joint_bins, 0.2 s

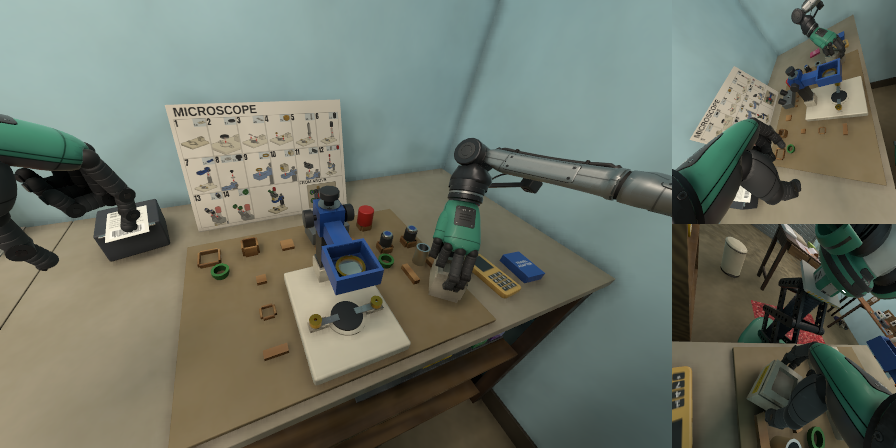R joints 115 60 -114 80 127 -103 -129, 461 -350 69, 1 -1 -100, -85 53 -1, 66, tips 15 6 124, 24 86 125, 6 87 126, -10 41 66, -21 39 59. L joints 128 72 -87 125 108 -71 8, 430 162 262, 0 1 -100, -66 75 0, 34, tips 15 -13 124, 15 -80 126, 6 -44 74, -10 -40 66, -21 -39 59. Torso joints 182. Base. Head -14 26. Camera 183 -23 439, 76 -22 -61, -24 -97 5

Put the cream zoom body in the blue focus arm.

126 128 128 127 127 129 127 149 128 130 128 128 125 128 128 125 128 128 128 128 128 128 128 128 128 128 128 128 128 128 91 128 128 128 128 128 128 128 128 128 128 128 128 128 128 128 128 128 128 128 128 128
